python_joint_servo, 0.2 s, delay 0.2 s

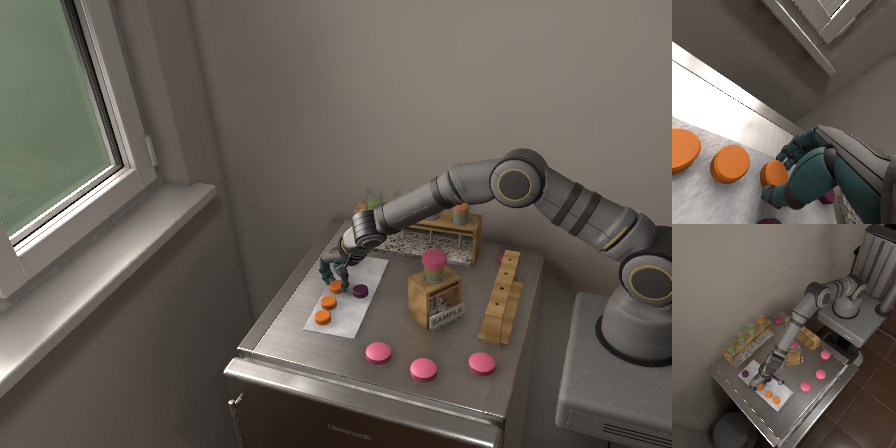R joints 11 58 15 67 -53 29 58, 674 -44 24, -1 0 -100, 92 -39 0, 31, tips 12 17 105, 18 60 106, 3 60 106. Torso joints 575. Base. Camera 177 933 906, 37 -75 -55, -92 -39 -8
arm.servo_j([0.184, 1.013, 0.263, 1.176, -0.927, 0.503, 1.015])
arm.gripper.move(0.031)
arm.move_thumb(0.012, 0.017, 0.105)
arm.move_index(0.018, 0.060, 0.106)
arm.move_middle(0.003, 0.060, 0.106)
torso.move(0.575)
base.move(0.000, 0.000, 0.000)

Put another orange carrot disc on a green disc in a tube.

arm.servo_j([0.204, 0.955, 0.290, 1.195, -0.899, 0.544, 0.980])
arm.gripper.move(0.014)
arm.move_thumb(0.013, 0.031, 0.101)
arm.move_index(0.018, 0.053, 0.103)
arm.move_middle(0.003, 0.056, 0.104)
